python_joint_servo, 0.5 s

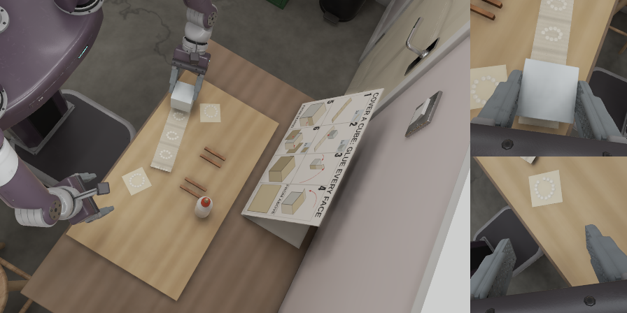R joints 23 27 10 119 46 40 57, 394 -218 137, 10 46 -88, 87 -47 -15, 80. L joints 19 15 51 93 -116 -44 -151, 408 159 88, 17 -61 -78, -97 -26 -1, 59. Torso joints 676. Base. Camera 661 -338 1136, -3 36 -93, 86 48 16
right.servo_j([0.399, 0.463, 0.177, 2.077, 0.806, 0.692, 1.001])
right.gripper.move(0.080)
left.servo_j([0.331, 0.267, 0.891, 1.631, -2.022, -0.775, -2.638])
left.gripper.move(0.059)
torso.move(0.676)
base.move(0.000, 0.000, 0.000)

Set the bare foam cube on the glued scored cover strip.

right.servo_j([0.399, 0.463, 0.177, 2.077, 0.806, 0.692, 1.002])
left.servo_j([0.202, 0.272, 0.926, 1.605, -1.898, -0.726, -2.643])
left.gripper.move(0.058)
